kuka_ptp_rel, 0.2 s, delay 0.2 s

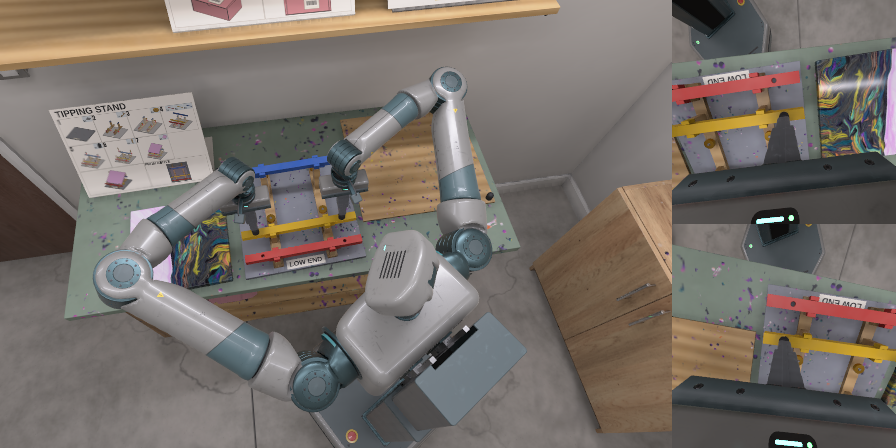R joints 110 38 -94 133 -72 85 -58, 416 -138 129, 0 0 -100, 46 89 0, 0. L joints 116 28 -107 110 110 -79 49, 538 99 132, 0 0 -100, 46 89 0, 0. Torso joints 607. Base. Camera -43 283 1228, 35 -30 -89, -63 -77 1

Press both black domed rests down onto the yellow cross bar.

R: PTP_REL {A1 -0.03, A2 0.00, A3 -0.01, A4 -0.09, A5 -0.01, A6 0.02, A7 -0.08}
L: PTP_REL {A1 -0.05, A2 -0.01, A3 0.01, A4 -0.09, A5 0.00, A6 -0.03, A7 -0.07}
L: GRIP(0.4)
